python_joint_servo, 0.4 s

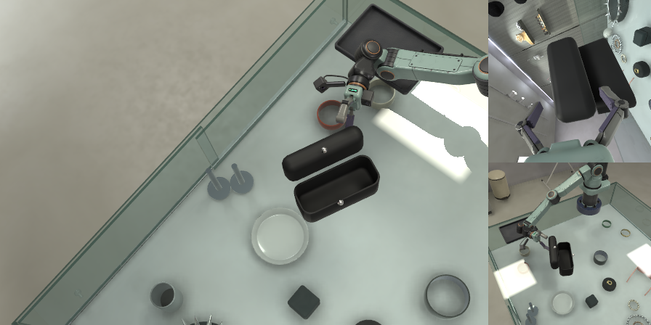R joints 101 115 81 31 -44 92 24, 229 -425 104, 92 38 8, 4 11 -99, 92. Camera 602 -122 1256, -17 -33 -93, -66 74 -15
arm.servo_j([1.761, 2.000, 1.422, 0.534, -0.776, 1.612, 0.426])
arm.gripper.move(0.092)

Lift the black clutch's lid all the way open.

arm.servo_j([1.864, 1.916, 1.485, 0.535, -0.464, 1.726, 0.228])
